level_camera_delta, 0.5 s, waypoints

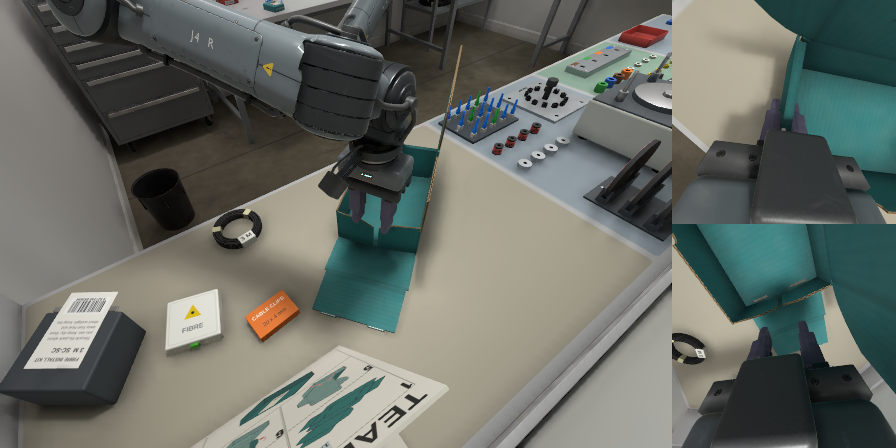R 39 382 350, 0 100 0, 87 0 -50, 40. L 131 465 594, 45 88 -15, -32 0 -95, 13. Camera 496, -4 75 66, 100 5 0

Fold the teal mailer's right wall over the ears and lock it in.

R480499452500547501460 L507500498500504500487
